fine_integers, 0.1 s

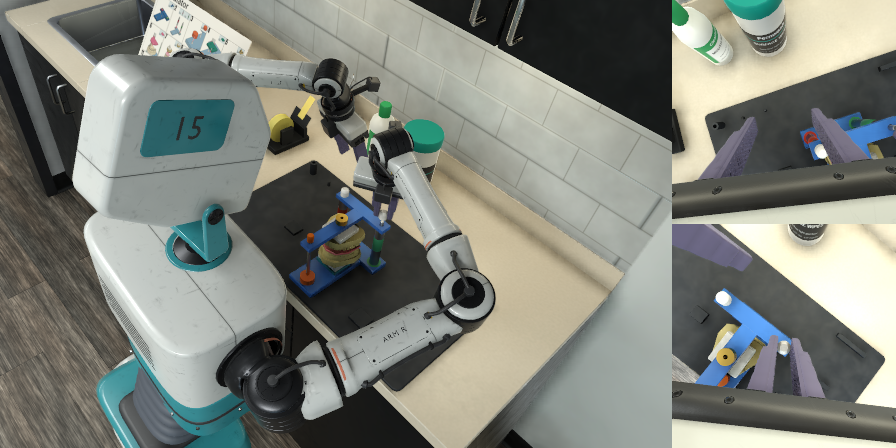R 512 7 199, 28 18 -94, 55 -84 1, 18. L 568 172 203, 34 -4 -94, -13 -99 0, 80. Base. Camera -187 -547 1073, 49 49 -73, 76 -64 9
51152,677,19885,-28850,-8567,-4975,1832,56800,17151,20306,30680,-2062,5402,7960,0,0,0

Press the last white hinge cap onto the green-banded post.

51292,737,19003,-28818,-8547,-5079,0,56771,17079,20328,30680,-2060,5434,7960,-12,-6,1
